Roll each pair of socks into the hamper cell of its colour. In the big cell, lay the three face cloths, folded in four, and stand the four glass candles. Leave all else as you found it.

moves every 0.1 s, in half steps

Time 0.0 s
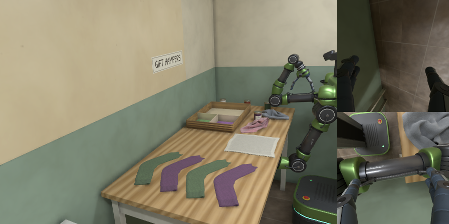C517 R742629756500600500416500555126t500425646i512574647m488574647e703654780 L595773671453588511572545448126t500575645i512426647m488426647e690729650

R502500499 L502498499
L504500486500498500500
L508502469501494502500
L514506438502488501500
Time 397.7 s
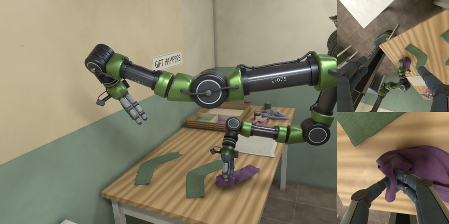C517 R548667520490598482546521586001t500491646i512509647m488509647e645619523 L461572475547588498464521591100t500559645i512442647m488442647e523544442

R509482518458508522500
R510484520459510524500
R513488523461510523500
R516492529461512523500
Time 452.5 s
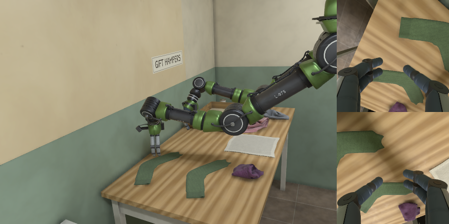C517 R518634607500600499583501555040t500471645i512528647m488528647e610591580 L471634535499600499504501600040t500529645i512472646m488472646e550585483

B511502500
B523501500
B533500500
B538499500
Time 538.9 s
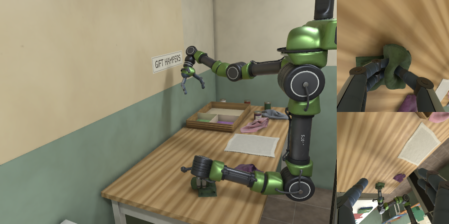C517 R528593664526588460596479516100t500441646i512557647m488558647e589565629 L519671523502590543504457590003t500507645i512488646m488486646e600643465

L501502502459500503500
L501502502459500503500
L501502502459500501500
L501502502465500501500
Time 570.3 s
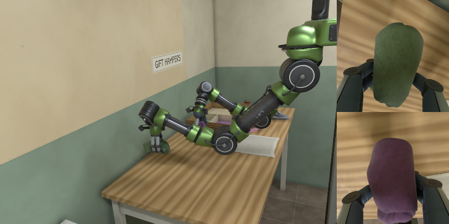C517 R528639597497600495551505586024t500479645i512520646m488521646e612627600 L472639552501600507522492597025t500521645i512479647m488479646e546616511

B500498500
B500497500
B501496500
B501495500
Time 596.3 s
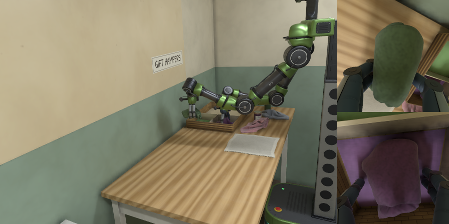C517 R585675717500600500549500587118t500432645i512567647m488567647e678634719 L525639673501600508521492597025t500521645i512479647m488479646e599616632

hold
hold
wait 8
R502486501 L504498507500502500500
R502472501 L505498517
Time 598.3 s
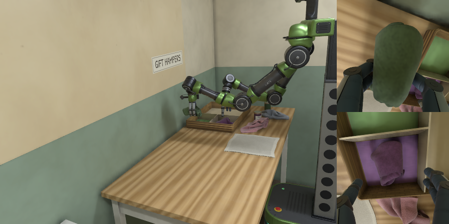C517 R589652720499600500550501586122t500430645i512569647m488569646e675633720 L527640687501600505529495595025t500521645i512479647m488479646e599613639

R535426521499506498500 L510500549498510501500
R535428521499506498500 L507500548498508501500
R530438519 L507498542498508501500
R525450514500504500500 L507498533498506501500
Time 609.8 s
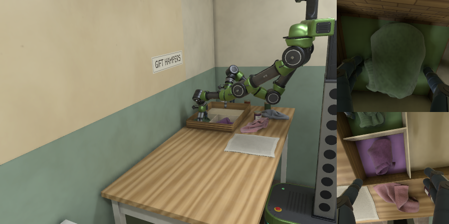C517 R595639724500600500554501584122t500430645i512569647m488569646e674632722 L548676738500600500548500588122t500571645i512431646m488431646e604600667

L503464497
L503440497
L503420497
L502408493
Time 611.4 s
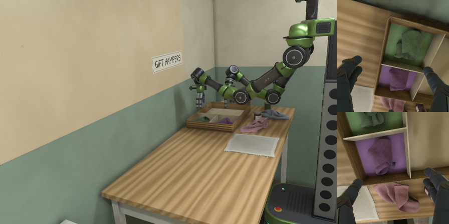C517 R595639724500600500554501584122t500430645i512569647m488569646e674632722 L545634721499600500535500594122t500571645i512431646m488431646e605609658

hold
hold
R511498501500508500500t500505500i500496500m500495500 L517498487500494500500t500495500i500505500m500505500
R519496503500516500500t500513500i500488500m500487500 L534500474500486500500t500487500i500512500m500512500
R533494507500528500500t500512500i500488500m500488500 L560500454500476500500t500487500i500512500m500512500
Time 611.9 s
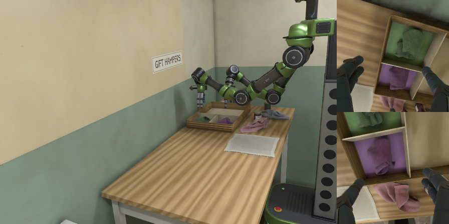C517 R596639724500600500556501583111t500435646i512564647m488563647e675632722 L546634720500600500533500595111t500565645i512437647m488436647e606611657

R545492512500536500500t500512500i500489500m500488500 L578500439500468500500t500488500i500512500m500512500
R554494514500542500500t500512500i500488500m500488500 L592500428500462500500t500488500i500512500m500512500
R556492515500546500500t500512500i500488500m500488500 L597500425499460498500t500488500i500512500m500512500
R556494515500546500500t500512500i500488500m500488500 L599502424499458498500t500488500i500512500m500512500
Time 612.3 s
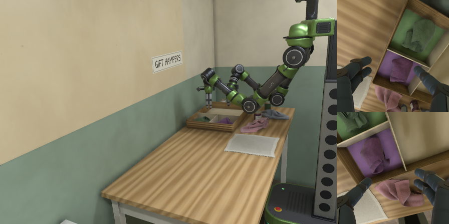C517 R603637726500600499573501569080t500451646i512549647m488548646e682636721 L559634710499600500514500599080t500549645i512452647m488451647e617623649

R556492515500546500500t500512500i500488500m500488500 L599502424499458498500t500488500i500512500m500512500
R556492515500546500500t500512500i500488500m500488500 L599502424500458500500t500488500i500512500m500512500
R556492515502546499500t500512500i500488500m500488500 L599500422500458500500t500488500i500512500m500512500
R556492515502548499500t500512500i500488500m500488500 L599500422500458500500t500488500i500512500m500512500
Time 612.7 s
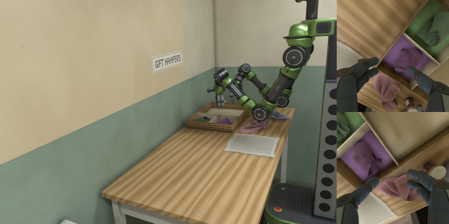C517 R612636729499600500588501548052t500465646i512535647m488534647e690639720 L575634698499600501491499600052t500535646i512466647m488465647e630634640

R556492515500548500500t500503500i500498500m500498500 L599502422499460498500t500497500i500502500m500502500
R554492516500548500500t500507498i500494499m500495499 L599502422499460498500t500493498i500506499m500506499
R554494514500546500500t500501500i500499500m500499500 L597502425499460498500t500499500i500501500m500501500
R547494512500538500500t500506499i500495499m500495499 L584500435498464499500t500494499i500505499m500505499
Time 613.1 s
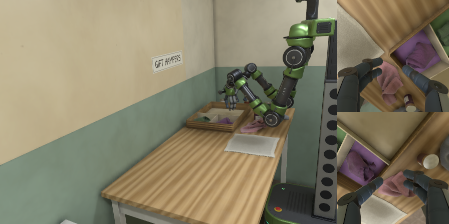C517 R621635731499600500597501523038t500473645i512528646m488528646e697641718 L590635685500600501469499595038t500527645i512473646m488472646e644640631

R538494510500530500500t500500501i500497500m500498500 L566500448498472501500t500500501i500502500m500502500
R524496506499520498500t500503500i500497500m500497500 L543500467498482501500t500497500i500503500m500503500
Rt500499501m500500501 Lt500501501i500500501m500501501
hold
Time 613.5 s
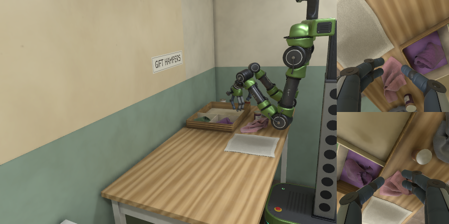C517 R625635732500600499600500510033t500475645i512525646m488525646e700641717 L598635679499600500457500590033t500525645i512475646m488475646e652642625

hold
Lt500501500
Ri500501500
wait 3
L500500500
hold
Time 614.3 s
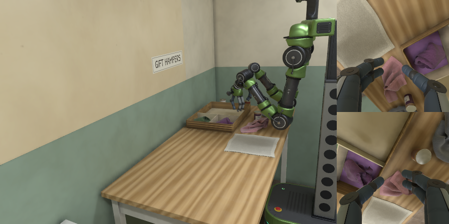C517 R625635733500600499600500509035t500474646i512526646m488526647e700641717 L598635678500600500457500590035t500527646i512474647m488475647e652642625

hold
hold
B498502500
B493507500
B486515501
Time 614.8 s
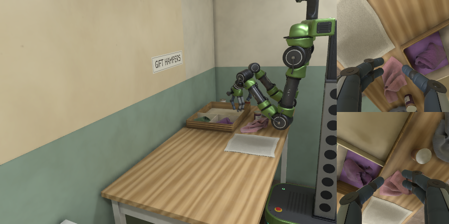C517 R626635732500600499600500509035t500474646i512526646m488526647e700641716 L599635678500600499457500590035t500527646i512474647m488475647e653642624

B479523501
R503496489 L504498491502500499500 B472531501
B466537501
B462542501
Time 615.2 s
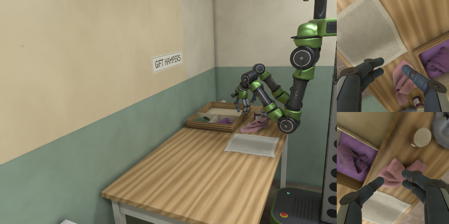C517 R630635714500600499600500510035t500474646i512526646m488526647e704642699 L603635660500600500456500590035t500527646i512474647m488475647e657642607

B459545501
B457547502
B455549502
B455549502
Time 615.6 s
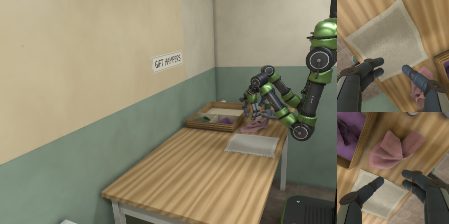C517 R636635687500600499599500510035t500474646i512526646m488526647e710641672 L609635632500600500456500590035t500527646i512474647m488475647e663642580

B457547502
B459544502
B463541501
B468536501
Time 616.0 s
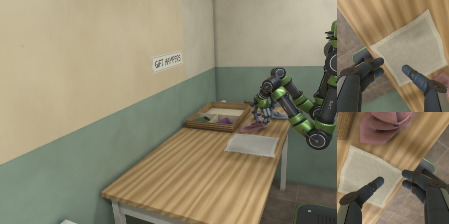C517 R642635660500600500599500511035t500474646i512526646m488526647e716641646 L615635605500600500456500590035t500527646i512474647m488475647e670642553

B474529501
B480522501
B486514500
B494507500
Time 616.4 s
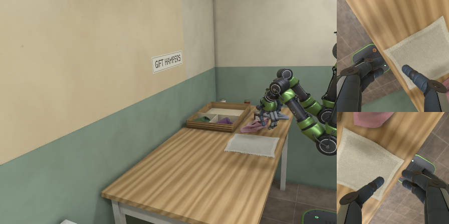C517 R645635646500600500599500511035t500474646i512526646m488526647e720641632 L619635591500600500455500589035t500527646i512474647m488475647e673642540

hold
hold
hold
hold
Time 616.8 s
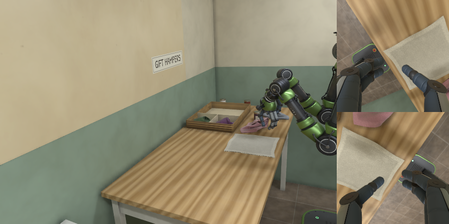C517 R644635646500600499599500511035t500474646i512526646m488526647e720641632 L618635592500600500455500589035t500527646i512474647m488475647e673642540

hold
R508512498 L505512495
R510530499 L507530496500498500500
R517552501501502502500 L510552493
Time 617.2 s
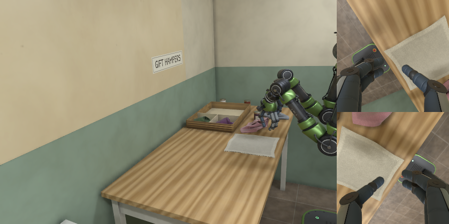C517 R645637646500600499599500511035t500474646i512526646m488526647e721642631 L619637591500600500455500589035t500527646i512474647m488475647e674642538

R523568500 L516568489502496501500
R527580499501504502500 L519578486502494501500
R529584498501504502500 L518584484502494501500
R529586498501504502500 L518586484502494501500
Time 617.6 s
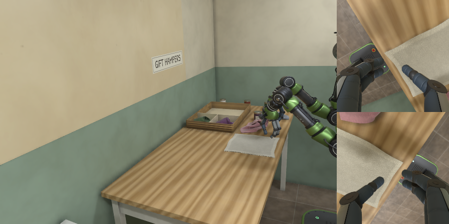C517 R649648646499600500600501509035t500474646i512526646m488526647e734643628 L621648590500600501453499588035t500527646i512474647m488475647e684643530

R529588500501504504500 L519588486
R529588500 L519588486503494503500
R529588500501504504500 L519588486
R525588499 L517588487
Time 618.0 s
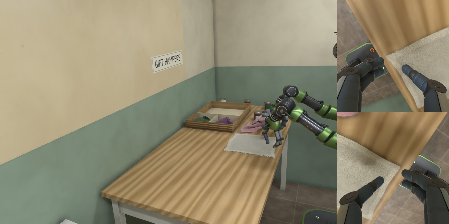C517 R653662646498600500600502507035t500474646i512526646m488526647e747643624 L624663588499600502450498587035t500527646i512474647m488475647e695643522

R520586498 L514586490501498502500
R514576498 L509576493
R508560500 L505560496
R504538499 L501538498
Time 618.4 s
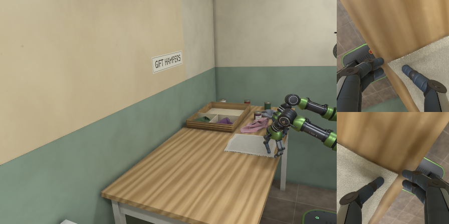C517 R655675646497600500600503506035t500474646i512526646m488526647e754642622 L625675587499600502450497586035t500527646i512474647m488475647e700641518

hold
hold
hold
hold
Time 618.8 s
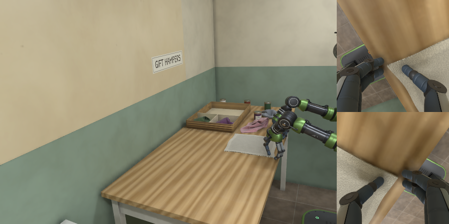C517 R655677646497600500600503506035t500473646i512526646m488526647e755642621 L625677587498600503450497586035t500527645i512474647m488475647e701641517

R498502501t500506500i500495500m500494500 L501504502t500495500i500506500m500506500
R496502499500500500500 L499504504500498500500
R494502500t500506500 L497504505t500495500i500506500
R493502498t500506500i500495500m500494500 L497504505502500499500t500495500i500506500m500506500
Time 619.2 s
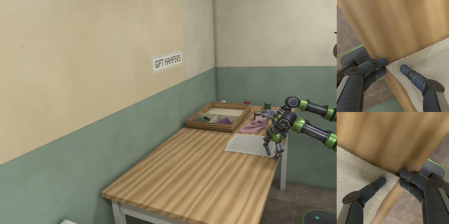C517 R655677646496600500600504506025t500479646i512521646m488521647e754642621 L625677587498600503449496586026t500523645i512480647m488480647e700641517

R494500500501500502500t500506500m500494500 L497504505t500495500i500506500m500506500
R494500500t500506500i500496500m500494500 L497504505t500495500i500506500m500506500
R494502500t500506499i500495500m500494499 L497504505501500502500t500495500i500506500m500506500
R493502498499500502500t500506499m500494499 L497502505t500495500i500506500m500506500
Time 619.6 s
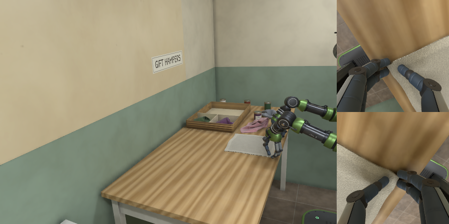C517 R653677646495600500600505506013t500485646i512516646m488514647e754642622 L624677588497600504449495586014t500518645i512487647m488487647e700642518

R493502498t500506500i500495500m500495500 L497502505502500501500t500495500i500506500m500506500
R494500500499500502500t500505500i500495500m500496500 L497504505t500495500i500506500m500506500
R494500500499500504500t500505500i500495500m500496500 L497504505504500501500t500495500i500506499m500506499
R494502500t500506500i500495500m500495500 L497504505t500495500i500506499m500506499
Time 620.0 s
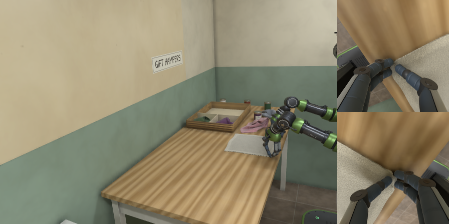C517 R652677646493600499600507506003t500490646i512511647m488509647e754642622 L624677590496600506449493586002t500512645i512493647m488493647e700642518

R496502499501500504500i500495500m500495500 L499502502502500501500t500495500i500506499m500506499
Rt500506500i500494500m500495500 Lt500495500i500505500m500505500
Rt500501499i500493499m500493499 L500504500t500501500i500505500m500506500
Ri500492499m500497499 L500504500t500495498i500504498m500504498
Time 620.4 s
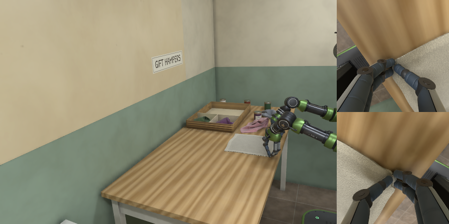C517 R652677646492600500599508506001t500490647i512509648m488508648e754642622 L623677590496600507449492586000t500511646i512496648m488496648e700641518

Rt500505498i500496498m500496498 Lt500488495i500509495m500509495
Rt500512496i500493497m500493497 Lt500482492i500513493m500513493
Rt500518493i500489495m500488495
Rt500521490i500485493m500485493 Lt500482492
hold
Lt500483492
R502500499 L501502498
R500494500 L499494498
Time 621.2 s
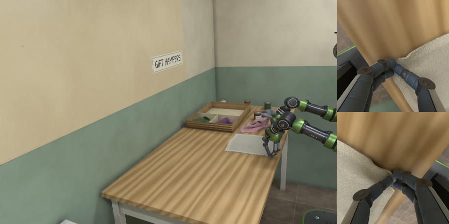C517 R651677646491600500599509506000t500492647i512509648m488507647e754642622 L623677590496600507449492586000t500510645i512497647m488496647e700641518

R499484502 L498484501
R495470504 L494470502
R493456504 L491458505
R491450505 L489450505
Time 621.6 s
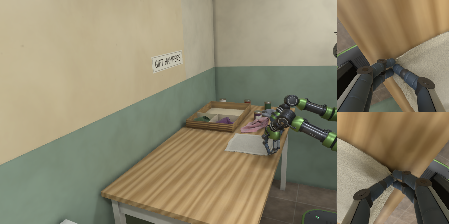C517 R651674646492600500599508506000t500493646i512508648m488506647e752642622 L622674590496600507449492586000t500509645i512497647m488496647e698642519

R491448505 L491450505
R493456504 L493454504
R495464504 L494464502
R496478501 L498478501
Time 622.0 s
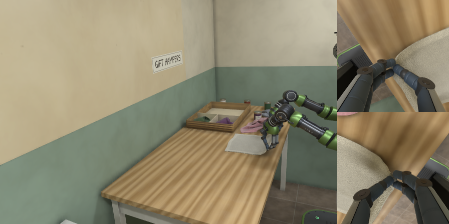C517 R649666647492600500599508506000t500493646i512508648m488506647e748643623 L621667591496600507449492586000t500509645i512497647m488496647e695643522

hold
Li500512494
Rt500515492
hold
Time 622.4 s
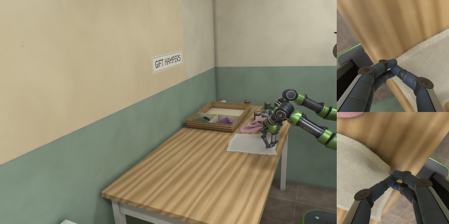C517 R649665647492600500599508506000t500496645i512508647m488502645e747643624 L621665591496600507449492586000t500505643i512500646m488499645e694643522

Li500509495m500509495
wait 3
L504498501t500493496i500504497m500504497
L507498502498502501500t500511501i500486501m500486501
L511498503498504499500t500522502i500476501m500476502
L514498504495506497500t500528503i500471502m500471502
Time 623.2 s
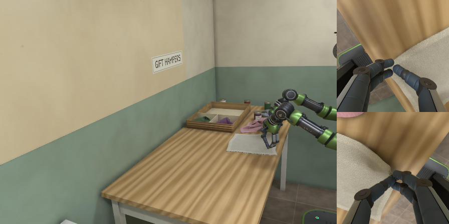C517 R649665647492600500599508506000t500496645i512508647m488502645e747643624 L621665592496600506450493586007t500513644i512489646m488489646e694643522

L516498506495508497500t500524501i500477501m500477501
L517498508493508496500i500484500m500484500
L519498507493508496500t500506499i500492499m500492499
L519498507493508496500t500502500
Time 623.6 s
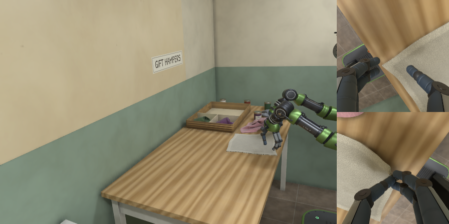C517 R649665647492600500599508506000t500496645i512508647m488502645e747643624 L624665593498600503454497589054t500536645i512466647m488465647e693643523

L516498506
L512498505498504499500
hold
L504498501
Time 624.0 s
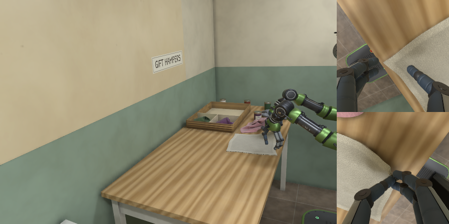C517 R649665647492600500599508506000t500496645i512508647m488502645e747643624 L626665594499600500456499590056t500537645i512464646m488464646e692643523

hold
hold
L502500499
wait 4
L509510504t500495500i500505500m500505500
L516522506
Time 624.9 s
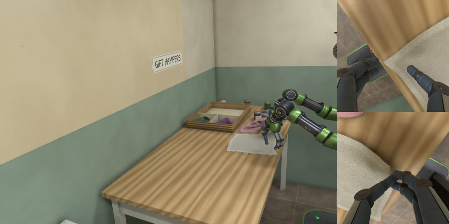C517 R649665647492600500599508506000t500496645i512508647m488502645e747643624 L626665594500600501456499590054t500536645i512465646m488465646e692643523

L523544508t500495500i500505500
L526558509500502500500t500495500i500505500m500505500
L519562507t500497500i500502500m500502500
L511554503t500492498i500506499m500506499
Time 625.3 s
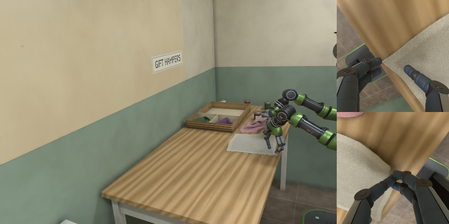C517 R649665647492600500599508506000t500496645i512508647m488502645e747643624 L629673595500600500457500590042t500530645i512471646m488471646e695642520

L506536500500500500500t500498500i500501500m500501500
L504518499t500494499i500505500m500504500
Lt500503501i500499501m500499501
Lt500504501
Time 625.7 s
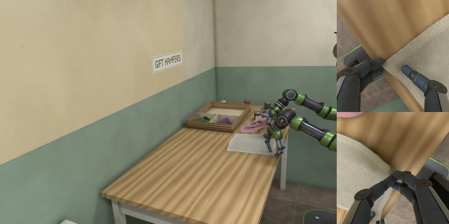C517 R649665647492600500599508506000t500496645i512508647m488502645e747643624 L630677596500600501457499590035t500526645i512474646m488473646e695642519

Lt500505501i500498500
Lt500505501
hold
Lt500499501i500505500m500505500
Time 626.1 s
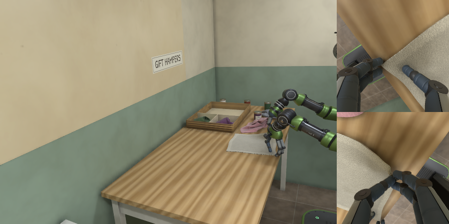C517 R649665647492600500599508506000t500496645i512508647m488502645e747643624 L630677595499600501457499590038t500527645i512472647m488472647e696642519

L501502502t500497501
L499502504t500497501i500505500m500506500
L497504505t500496501i500505500m500506500
L497504505t500496500i500505500m500505500
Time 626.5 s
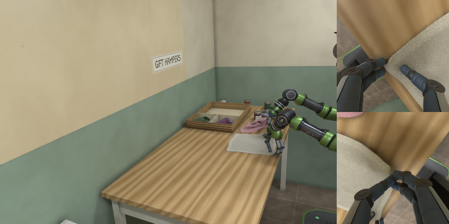C517 R649665647492600500599508506000t500496645i512508647m488502645e747643624 L629677596499600501457499590027t500523645i512479647m488479647e695642519

L497504505t500496500i500505500m500506500
L499504504t500496500i500505500m500506500
L499504504t500496501i500505500m500506500
L499504504t500496501i500505500m500506500
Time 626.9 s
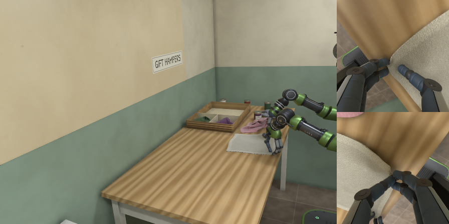C517 R649665647492600500599508506000t500496645i512508647m488502645e747643624 L629677598499600501457499590016t500518645i512484647m488486647e694642520

L497504505t500496501i500505500m500506500
L497504505t500495500i500505500m500506500
L497504505t500495500i500505500m500506500
L497504505t500495500i500505500m500506499
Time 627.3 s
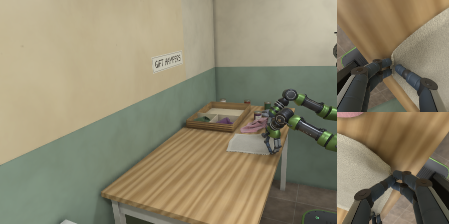C517 R649665647492600500599508506000t500496645i512508647m488502645e747643624 L628677599499600501457499590004t500512645i512490647m488492647e693643521

L499504504t500496500i500505500m500507499
L499504504t500496501i500506500m500506500
Lt500496501i500506500m500506500
Lt500496500i500507499
